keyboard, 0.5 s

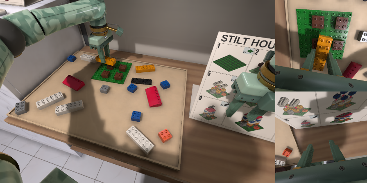R 281 310 196, 0 100 -1, 97 0 -24, 43. L -152 362 538, 0 100 0, -39 0 -92, 30. Base. Head 27 48. Camera 441, 0 74 67, 100 0 0

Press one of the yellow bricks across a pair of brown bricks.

L> d41 f11 q8 x30
